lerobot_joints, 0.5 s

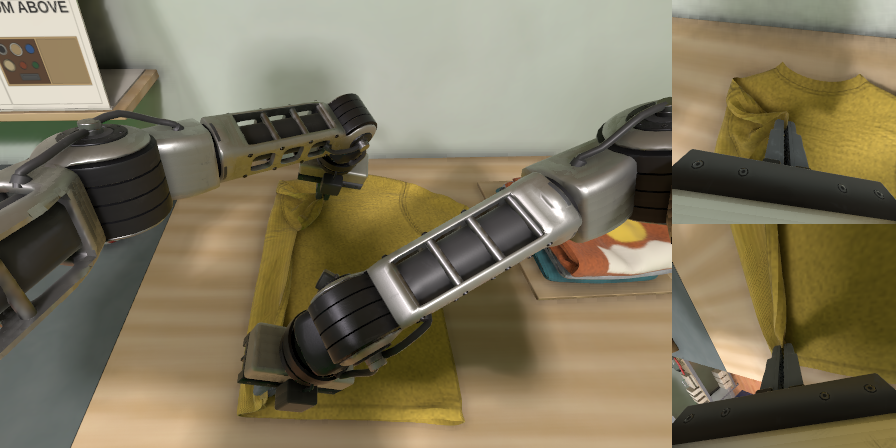R joints 82 13 -114 122 -127 47 120, 245 87 827, 0 49 -87, 3 -87 -49, 3. L joints 77 -1 -93 51 -122 79 56, 593 24 834, 33 21 -92, 0 -98 -22, 4. Torso joints 396. Base. Head 0 48. Camera 119 0 1268, 67 0 -74, 0 -100 0
{"right_j1.pos": 82.0, "right_j2.pos": 13.0, "right_j3.pos": -114.1, "right_j4.pos": 122.3, "right_j5.pos": -126.8, "right_j6.pos": 46.8, "right_j7.pos": 120.4, "right_grip.pos": 3, "left_j1.pos": 76.7, "left_j2.pos": -1.1, "left_j3.pos": -93.0, "left_j4.pos": 51.0, "left_j5.pos": -122.1, "left_j6.pos": 78.6, "left_j7.pos": 55.9, "left_grip.pos": 3, "t1.pos": 396.3, "forward.pos": 0.0, "left.pos": 0.0, "turn_left.pos": 0.0, "pan.pos": -0.1, "tilt.pos": 47.9}

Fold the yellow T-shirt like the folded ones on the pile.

{"right_j1.pos": 81.3, "right_j2.pos": 13.9, "right_j3.pos": -114.3, "right_j4.pos": 122.6, "right_j5.pos": -128.2, "right_j6.pos": 46.2, "right_j7.pos": 120.4, "right_grip.pos": 3, "left_j1.pos": 76.4, "left_j2.pos": -1.8, "left_j3.pos": -93.4, "left_j4.pos": 50.4, "left_j5.pos": -122.6, "left_j6.pos": 78.1, "left_j7.pos": 56.0, "left_grip.pos": 3, "t1.pos": 396.3, "forward.pos": 0.0, "left.pos": 0.0, "turn_left.pos": 0.0, "pan.pos": -0.1, "tilt.pos": 47.8}
